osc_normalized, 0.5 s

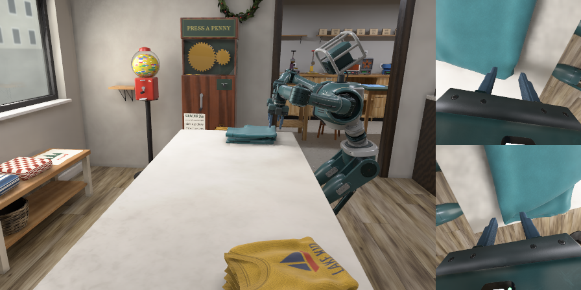R 385 -118 900, 11 7 -99, 99 4 11, 48. L 382 102 900, 12 -6 -99, -99 -4 -11, 47. Base. Camera 467 1928 1296, 13 -95 -27, -99 -13 0

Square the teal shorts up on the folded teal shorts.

[-0.002, 0.001, -0.086, -0.009, 0.008, 0.000, 0.12, -0.002, -0.001, -0.090, 0.005, 0.000, 0.001, 0.15, 0.000, 0.000, 0.000]
